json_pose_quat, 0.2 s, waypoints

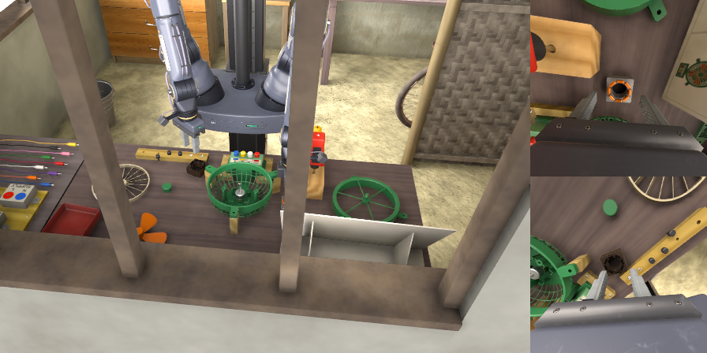R 303 -129 114, 0 0 -100, -62 -78 0, 41. L 441 215 69, 0 0 -100, 100 4 0, 78. Base. Camera 1463 226 1085, -73 -7 -68, -10 99 1
{"right": {"position": [0.303, -0.129, 0.114], "rotation": [0.002, -0.944, 0.329, 0.000], "gripper": 0.041}, "left": {"position": [0.441, 0.215, 0.069], "rotation": [0.001, -0.691, -0.722, -0.002], "gripper": 0.078}, "base": [0.000, 0.000, 0.000]}

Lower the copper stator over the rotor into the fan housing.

{"right": {"position": [0.285, -0.156, 0.100], "rotation": [0.002, -0.927, 0.374, 0.001]}, "left": {"rotation": [0.001, -0.692, -0.722, -0.001]}, "base": [0.000, -0.001, 0.000]}
